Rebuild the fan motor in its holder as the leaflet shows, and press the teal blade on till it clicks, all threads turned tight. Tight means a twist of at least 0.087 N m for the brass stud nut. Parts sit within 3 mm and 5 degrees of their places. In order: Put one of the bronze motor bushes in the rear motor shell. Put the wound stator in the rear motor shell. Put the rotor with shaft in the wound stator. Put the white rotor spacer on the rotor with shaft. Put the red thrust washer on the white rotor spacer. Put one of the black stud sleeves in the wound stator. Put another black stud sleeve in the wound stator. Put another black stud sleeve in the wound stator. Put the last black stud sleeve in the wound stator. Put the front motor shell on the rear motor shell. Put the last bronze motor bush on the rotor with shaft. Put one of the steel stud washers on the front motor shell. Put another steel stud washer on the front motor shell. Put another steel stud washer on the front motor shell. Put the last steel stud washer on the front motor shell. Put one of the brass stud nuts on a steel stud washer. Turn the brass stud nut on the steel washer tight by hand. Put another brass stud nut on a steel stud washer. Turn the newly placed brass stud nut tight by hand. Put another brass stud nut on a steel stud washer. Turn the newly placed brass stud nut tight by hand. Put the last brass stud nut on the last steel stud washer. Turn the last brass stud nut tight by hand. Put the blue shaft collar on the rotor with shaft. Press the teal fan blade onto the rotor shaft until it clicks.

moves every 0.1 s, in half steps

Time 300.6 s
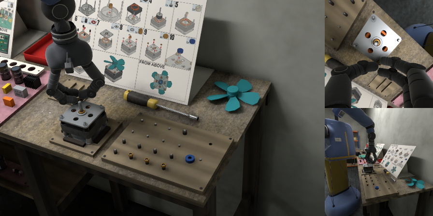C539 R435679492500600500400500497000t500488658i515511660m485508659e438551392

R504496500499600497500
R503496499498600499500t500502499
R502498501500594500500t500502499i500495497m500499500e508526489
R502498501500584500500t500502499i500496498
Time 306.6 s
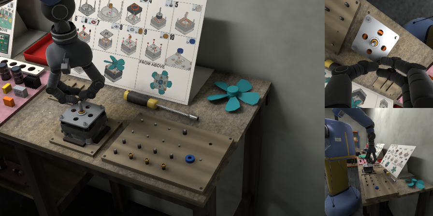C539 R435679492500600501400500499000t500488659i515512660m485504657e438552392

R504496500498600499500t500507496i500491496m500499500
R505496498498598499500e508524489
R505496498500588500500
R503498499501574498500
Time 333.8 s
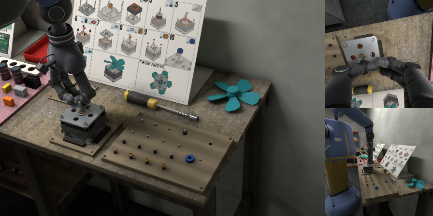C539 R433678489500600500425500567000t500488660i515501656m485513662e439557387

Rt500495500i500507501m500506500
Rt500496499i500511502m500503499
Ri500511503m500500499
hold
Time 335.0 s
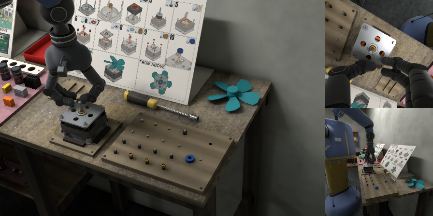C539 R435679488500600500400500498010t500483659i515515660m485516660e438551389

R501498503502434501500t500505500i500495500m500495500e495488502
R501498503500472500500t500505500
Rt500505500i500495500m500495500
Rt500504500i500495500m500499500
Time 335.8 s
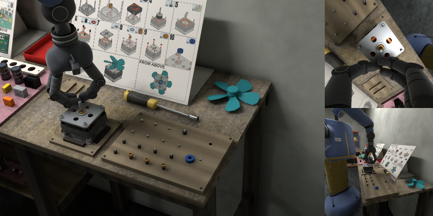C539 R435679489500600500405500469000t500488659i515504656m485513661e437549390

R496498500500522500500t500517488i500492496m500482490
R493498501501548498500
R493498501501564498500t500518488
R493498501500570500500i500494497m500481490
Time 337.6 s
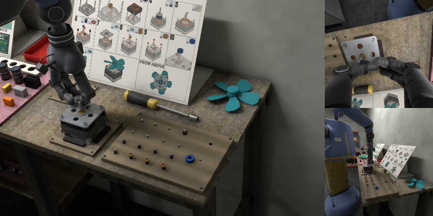C539 R433678489500600500426500567000t500489660i515500657m485513662e439556387

Rt500497500i500503500m500503500
Rt500495500i500504500m500505500
Rt500495499i500511501m500504499
Rt500497499i500511502m500501498
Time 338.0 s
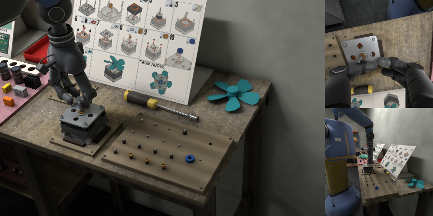C539 R433679489500600500426500567007t500483659i515508657m485517661e439556388

Ri500509503m500499499
Rm500498499
R497498501500498500500i500503502
R499498502500472500500
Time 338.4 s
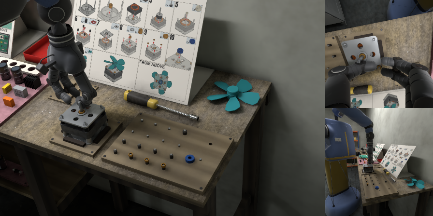C539 R433679489500600500425500566010t500483659i515514660m485516660e439556387

R501498498500436500500
R503498499500414500500e494482503
R504498500500408500500
R505496503500408500500
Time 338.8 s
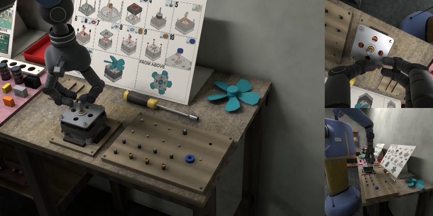C539 R434679489500600500400500507010t500483659i515515660m485516660e438553388

R504498500500410500500t500502500i500498500m500498500e493480505
R504498502500434500500t500505500i500495500m500495500
R499496502500472500500t500505500m500495500
Rt500505500i500495500m500495500
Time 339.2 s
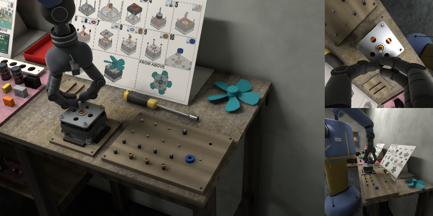C539 R435679488500600500405500469002t500487659i515511660m485512661e437549390

Rt500504500i500495500m500500499
R496498503500522500500t500503497i500497498m500496497
R495498502500550500500t500509493i500493495m500490494
R493498501500566500500t500515488i500490492m500485491
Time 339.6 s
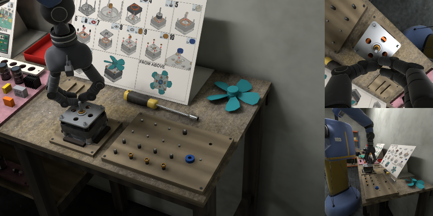C539 R435679488500600500400500492000t500488659i515505657m485513660e437551389

R495498502498568499500i500491494m500484491e506516494
R495498502498568499500t500517488i500493497m500483491
R494498503498568499500m500482491
R494498503501570498500i500494498e506516494
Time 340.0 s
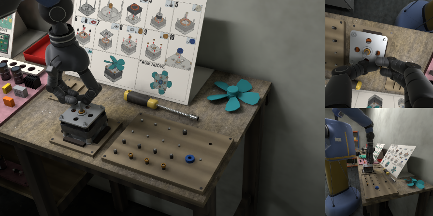C539 R434679488500600500407500537000t500488659i515501655m485513661e439554388

R494498503501570498500t500517488i500494497m500481490
R495498504500548500500m500480490
R496500503499520502500
hold
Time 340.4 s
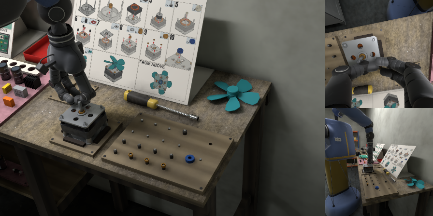C539 R433678489499600500426499567000t500489659i515500656m485513661e439556387

hold
Rt500512493i500496498m500486494
Rt500503499i500499500m500496499
Rt500499500i500501500m500501500
Rt500497500i500503500m500503500
Rt500496500i500504500m500504500
Rt500495499i500510501m500505499
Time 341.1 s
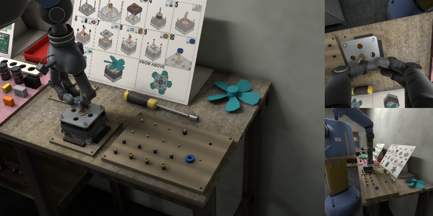C539 R433679489499600500426499567000t500486660i515503656m485515661e439557387

Ri500511502m500501499
Ri500509503m500499499
Ri500506503
hold
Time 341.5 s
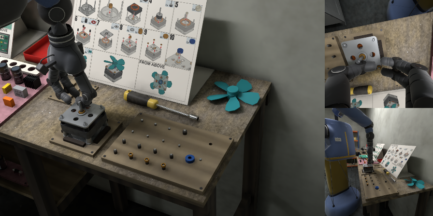C539 R433679489499600500425499567009t500483658i515513659m485516660e439557387

R499498502499488497500
R502498501500454500500
R503496499500422500500e493484501
R504498500500410500500
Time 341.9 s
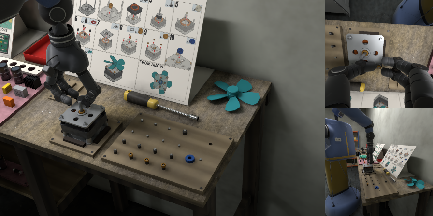C539 R434679489500600500408500540010t500483658i515515660m485516660e439554388

R504496502500408500500e494480503
R504496500500408500500
R504498500500420500500t500506500i500495500m500495500e494482503
R501498503500454500500
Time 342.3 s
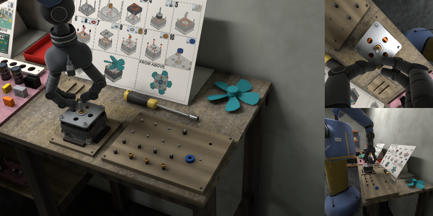C539 R435679488500600500403500475008t500484658i515514660m485515660e437550389

R499498502500486500500i500495500m500495500
Rt500504500i500495500m500499499
R497498501500510500500t500503497i500497498m500496497
R496498503500534500500t500509493i500493495m500490494
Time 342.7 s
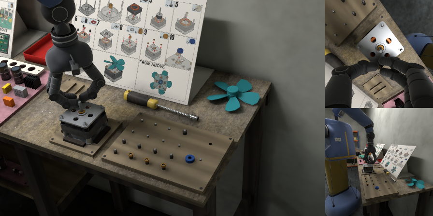C539 R435679489500600500404500472000t500488659i515508660m485513661e437549389

R495498502500558500500t500515489i500490493m500485492
R493496501500568500500t500516489i500490494m500484491e505516491
R492498502498570499500t500517489m500482491
R494498503498570499500t500517488i500494497m500481490
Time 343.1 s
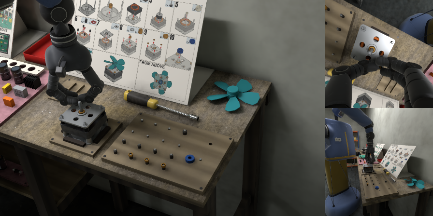C539 R434679488500600500402500518000t500489659i515501655m485513661e438553388

R494498503501568498500
R494498503501568498500t500517488i500493497e504514493
R495498504498560499500
R495498504498534499500
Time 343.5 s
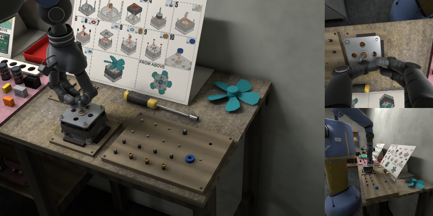C539 R433679489500600500422500563000t500489659i515501656m485514661e439555388

R498498504500512500500t500518487m500479489
hold
hold
R499498502500500500500
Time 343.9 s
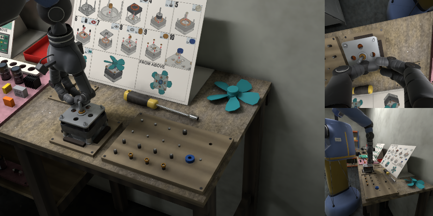C539 R433678489500600500426500567000t500489659i515500656m485514662e439556387

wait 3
Rt500514491i500495497m500483492
Rt500505497i500498499m500494498
Rt500499500i500501500m500501500
Rt500498500i500502500m500502500
Rt500496500i500504500m500504500
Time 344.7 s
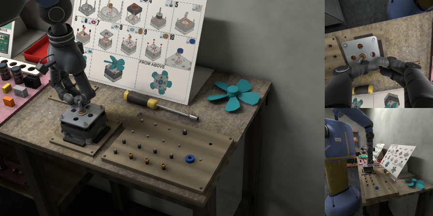C539 R433678489500600501426499568000t500489660i515501657m485514662e439556387

Rt500494500i500509501m500506500
Rt500495499i500511502m500502499
Ri500509502m500499498
Rt500499499i500506502
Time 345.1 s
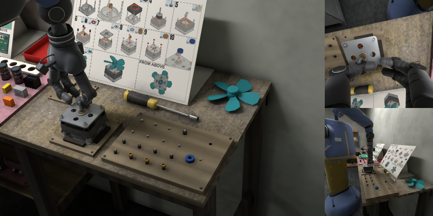C539 R433678489500600501426500567009t500483659i515512659m485518661e439556387

hold
R497498501500494500500i500502501
R499498502498464499500
R502498501498434499500
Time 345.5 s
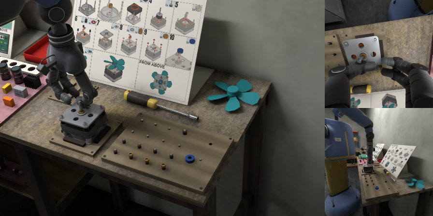C539 R433679489500600500419500559010t500483659i515515660m485516660e439556387

R504498502500416500500e494484503
R504498500502410501500
R504498502500408500500e494480503
R504498502500408500500t500502500i500499500m500498500
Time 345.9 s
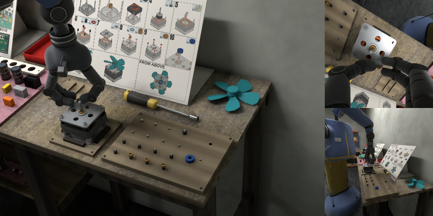C539 R434679489500600500400500506010t500483659i515515660m485516660e438551389

R503496504500434500500t500505500i500495500m500495500
R502498501500472500500t500505500m500495500
R500498500500494500500t500504500i500495500m500495500
Rt500504500i500495500m500499499
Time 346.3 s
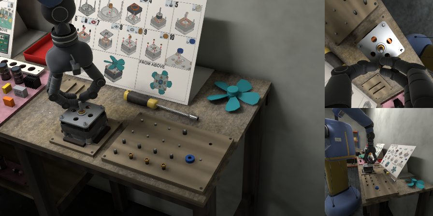C539 R435679489500600500406500467002t500487659i515510660m485513661e437550389

Rt500500499i500499500m500498499
Rt500506495i500496497m500492495
Rt500512491i500492494m500487492
Rt500516489i500489492m500484490
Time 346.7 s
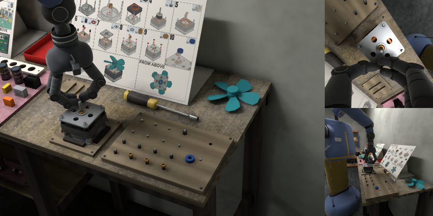C539 R435679489500600500405500467000t500488658i515507658m485513661e437550389

R496498503500518500500i500492495
R495498502500540500500t500516489i500494497m500482490e502508496
R493498501500552500500i500494498m500481490
R492498502498556499500t500516489
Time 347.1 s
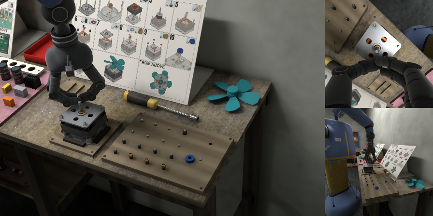C539 R435679488500600500400500491000t500489658i515501655m485513661e437551389

R494498503498556499500t500517489i500494497
R494498503501556498500
R494498503501556498500i500494496m500480489e505514496
R494498503500556500500
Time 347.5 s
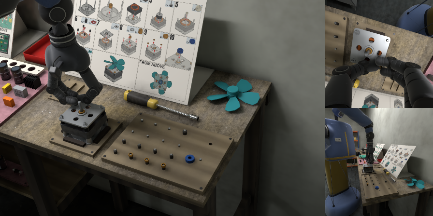C539 R434679488500600500406500533000t500489659i515501656m485514662e438554388

R494500506500556500500
R494500506498554499500
R497500505498540499500
R497500505
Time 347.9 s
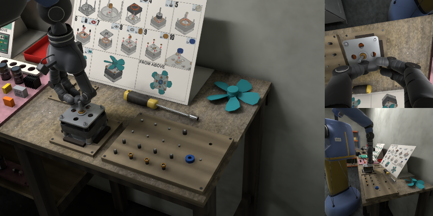C539 R433679489500600500423500564000t500489659i515501656m485514662e439557388

hold
hold
R499498502500500500500
hold
Rt500517488i500493496m500479488
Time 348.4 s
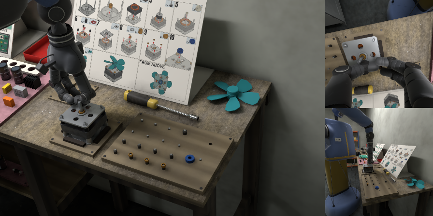C539 R433678489500600500426500567000t500489659i515501656m485514662e439557387

hold
R497498501500500500500
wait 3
Rt500515490i500494496m500481490
Rt500506496i500498498m500492496
Rt500499500i500501500m500501500
Rt500497500i500503500m500502500
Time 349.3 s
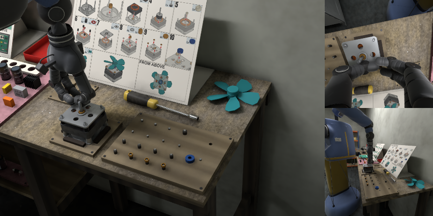C539 R433678489500600500426500567000t500489659i515501657m485514662e439557387

Rt500496500i500504500m500504500
Rt500495500i500505500m500505500
Rt500495500i500510502m500503499
Ri500510503m500499499
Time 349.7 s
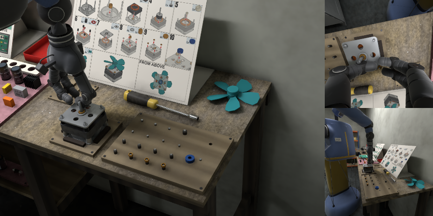C539 R433679488500600500426500567008t500483659i515509658m485518662e439557387

Rm500498499
Rt500500499i500504502m500498499
R499498502500498500500i500502501
R501498503500470500500m500499499
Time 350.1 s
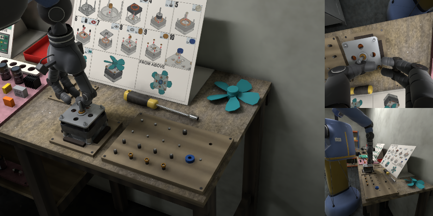C539 R433679488500600500424500565010t500483659i515514660m485516661e439557387

R501498503500436500500i500501500
R502498501500416500500e494484506
R504500500500410500500
R506498501500408500500e494480503
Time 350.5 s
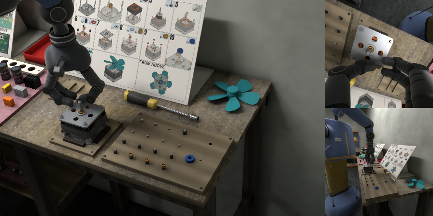C539 R434679489500600500400500508010t500483658i515515660m485516660e438554388

R505498503500406500500t500501500i500499500m500499500
R504496502500430500500t500505500i500495500m500495500
R499498502500470500500
Rt500504500i500495500m500495500
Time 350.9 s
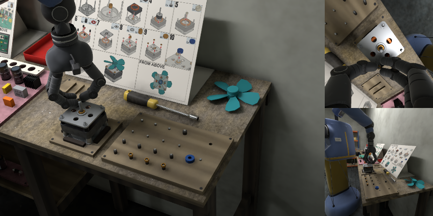C539 R435679489500600500405500468003t500486658i515512660m485513660e437551389

R499498502500500500500t500504500i500495500m500500499
R499498502t500499500i500500499m500499499
Rt500505496i500496497m500493496
Rt500511492i500492494m500487493
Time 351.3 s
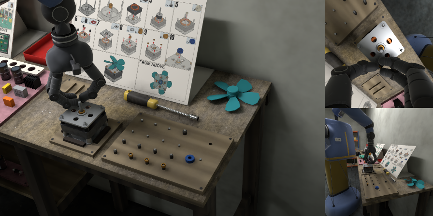C539 R435679489500600500405500468000t500488658i515507658m485513660e437551389

Rt500515489i500489493m500485491
R497496501501514498500
R495498502501538498500t500516489i500494498m500482491e501508494
R495498502500552500500
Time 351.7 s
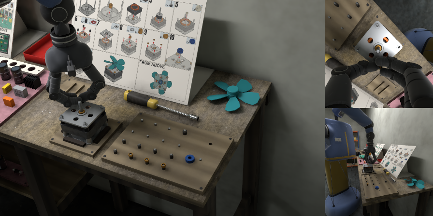C539 R435679489500600500402500480000t500488658i515501655m485513660e438551389

R495496502500556500500
R495498502500556500500t500517488i500494497m500481490
R494498503498556499500
R494498503498556499500e504510500
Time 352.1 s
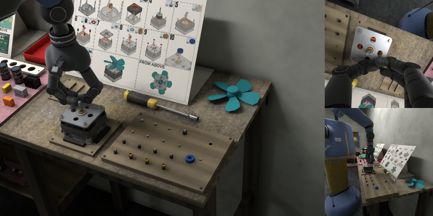C539 R434679488500600500404500527000t500489659i515500656m485513661e439555388

R494498503500556500500
R495498504500556500500
R495498504498556499500
R495498504498540499500
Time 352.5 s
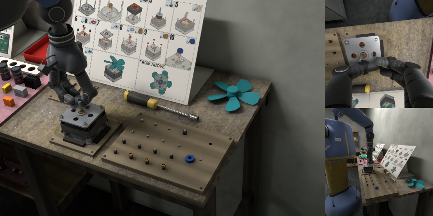C539 R433679489500600500423500563000t500489659i515500656m485513661e440557387

R498498504500518500500t500518488i500494496m500480489
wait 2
Rt500517488m500481489
Rt500508495i500497498m500490495
Rt500499500i500500499m500499500
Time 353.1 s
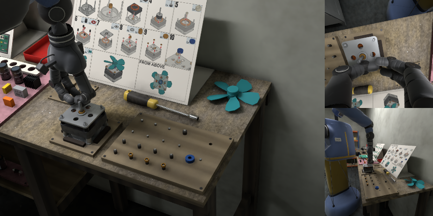C539 R433678489499600500426499567000t500489659i515500656m485514662e440558387

R498500504t500498500i500502500m500502500
Rt500497500i500503500m500503500
Rt500496500i500505501m500505500
Rt500495499i500511502m500503499
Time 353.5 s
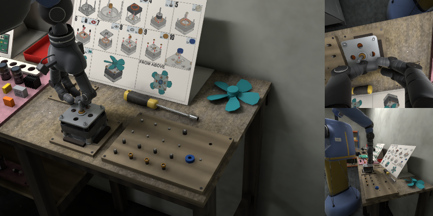C539 R433679489499600500425499567001t500486659i515503657m485516662e440558387

Ri500511503m500500499
Rt500498500
hold
Ri500502501m500499499
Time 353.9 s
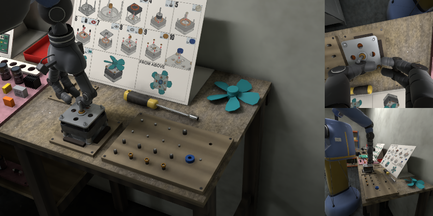C539 R433679489499600500425499566010t500483659i515514659m485516661e440558387

R500498500500476500500e496490503
R501498498500438500500
R503496499500414500500
R503498499500406500500e494482503
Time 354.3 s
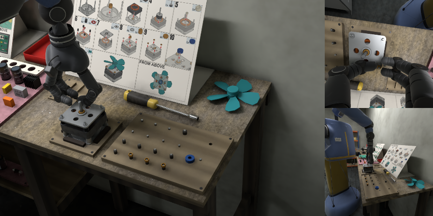C539 R434679488499600500406500533010t500483659i515515660m485516660e439555388

R504498500500406500500i500501500
R505498503500406500500
R504498502500422500500t500506499i500495500m500495500e494484503
R501496503502456501500i500495500
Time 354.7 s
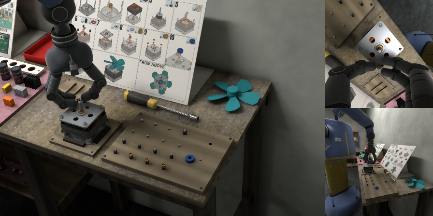C539 R435679489500600499404500474010t500483659i515515660m485516660e437550389

Rm500495500
Rt500504500i500495500m500495500
Rt500501499i500499500m500498499
Rt500507495i500495497m500493496
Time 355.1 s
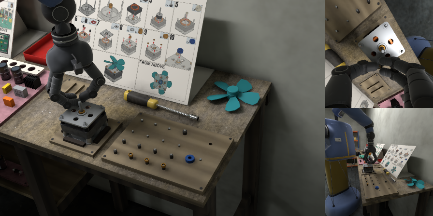C539 R435678489499600500407499462001t500487659i515509660m485512661e437550389

R497500501499506497500t500513490i500491493m500487491
R497500501499518497500t500516488i500489492m500485490
R497498501500528500500t500517488i500491495m500483490
R496498500500532500500t500517489i500494498
